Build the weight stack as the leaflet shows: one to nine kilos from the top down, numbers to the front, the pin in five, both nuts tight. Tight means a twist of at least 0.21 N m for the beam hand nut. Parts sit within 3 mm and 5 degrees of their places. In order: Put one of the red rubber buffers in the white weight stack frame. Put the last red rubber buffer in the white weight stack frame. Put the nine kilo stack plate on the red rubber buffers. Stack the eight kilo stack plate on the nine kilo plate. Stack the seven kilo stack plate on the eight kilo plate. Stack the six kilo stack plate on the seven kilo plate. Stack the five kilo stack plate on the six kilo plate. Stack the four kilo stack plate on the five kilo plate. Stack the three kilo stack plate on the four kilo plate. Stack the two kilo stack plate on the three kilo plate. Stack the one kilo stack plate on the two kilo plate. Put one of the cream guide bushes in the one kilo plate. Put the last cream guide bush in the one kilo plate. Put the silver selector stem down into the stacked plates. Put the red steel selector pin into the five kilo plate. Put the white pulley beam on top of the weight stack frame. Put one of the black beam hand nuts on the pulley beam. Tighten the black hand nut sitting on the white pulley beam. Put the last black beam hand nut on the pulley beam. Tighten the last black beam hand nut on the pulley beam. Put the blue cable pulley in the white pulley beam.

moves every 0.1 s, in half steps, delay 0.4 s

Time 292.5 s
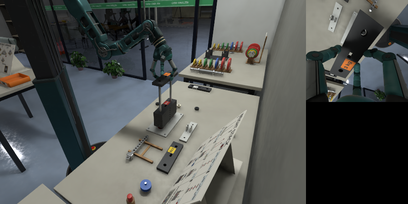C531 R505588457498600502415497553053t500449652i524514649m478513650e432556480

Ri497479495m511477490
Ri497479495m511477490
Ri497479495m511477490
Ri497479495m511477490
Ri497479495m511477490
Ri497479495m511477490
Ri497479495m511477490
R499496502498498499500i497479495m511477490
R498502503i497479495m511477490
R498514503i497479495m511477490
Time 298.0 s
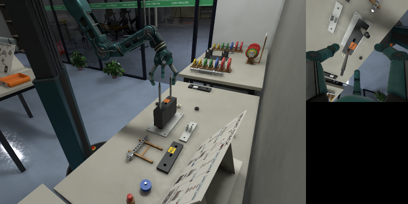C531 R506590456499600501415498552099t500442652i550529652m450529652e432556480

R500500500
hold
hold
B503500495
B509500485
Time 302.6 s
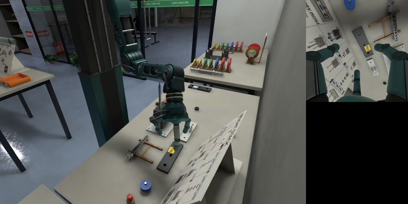C531 R511621377499600501497499600100t500442652i550529652m450529652e469562445

R500526503
hold
hold
hold
R503526505t500504500i497498500m502499500
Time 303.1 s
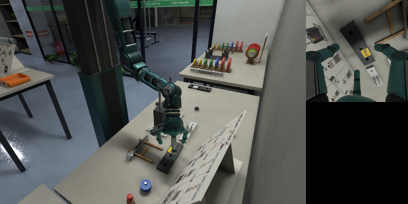C531 R511642385500600500502500600100t500442652i550529652m450529652e468563448

R507554508502498501500t500506500i495497500m504497500
R506558505
R504550501t500505500i496498500m504497500
R502540501t500502500i497498500
R499530502t500509499i488493499m512493499
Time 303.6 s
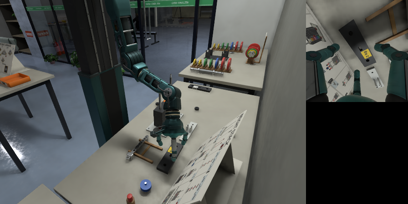C531 R511645385500600500502500600099t500442652i550529652m450529652e469563447

R500514500t500501500i498499500m502499500
R500504500i502501500
Rt500496501
Ri504502501m496502501
Rt500503500i498499500m502499500
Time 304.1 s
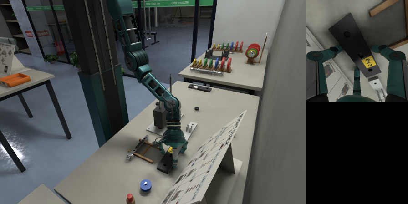C531 R512658386500600500501500600082t500451652i542524652m457525652e475560441

Rt500505500i496498500m504498500
Rt500505500
Rt500505500i496498500m504498500
Rt500505500i496498500m504498500
R498502499t500505500i500500501m504498500
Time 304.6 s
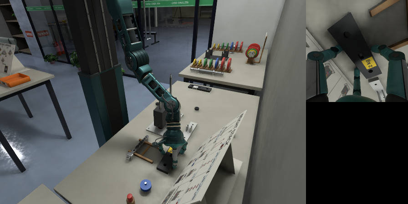C531 R512658386500600500501500600081t500451653i543525652m458524652e475560441

Rt500505500m499500500
Rt500506500
Rt500506500
Rt500506499
Rt500507499
hold
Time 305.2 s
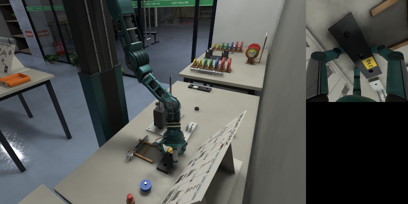C531 R512658386500600500501500600073t500457653i541524653m462522652e476560441

hold
Rt500506499
Rt500506499i500500499
hold
Rt500507498i492496499m507496499
Rt500518494i475486494m523487494
Rt500529488i462478485m535480485
Rt500532486i458476481m533481484
Rt500526488i458476482m526485487
Rm523487488
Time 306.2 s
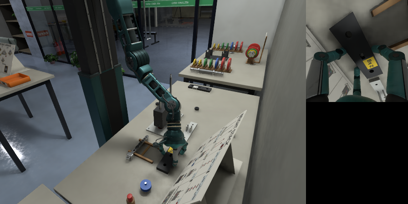C531 R513658385500600500501500600071t500462653i543525652m461523652e476560441

hold
hold
R496500502500500500500
hold
R498500503500500503500
